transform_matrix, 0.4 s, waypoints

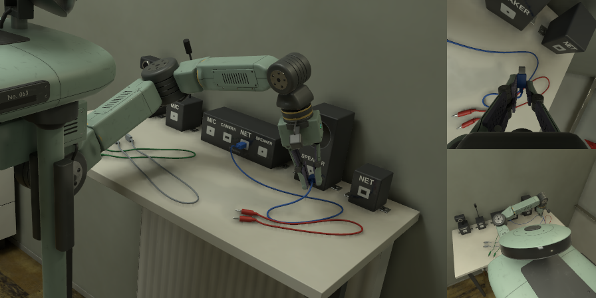R 562 -443 86, 22 -28 -94, 25 -91 33, 16. Base. Camera -524 -810 592, 81 44 -38, 52 -85 11
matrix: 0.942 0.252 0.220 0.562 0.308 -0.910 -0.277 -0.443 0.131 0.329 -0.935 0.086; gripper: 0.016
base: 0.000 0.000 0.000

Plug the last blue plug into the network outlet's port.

matrix: 0.981 -0.081 0.174 0.592 -0.074 -0.996 -0.049 -0.515 0.178 0.035 -0.983 0.069; gripper: 0.008
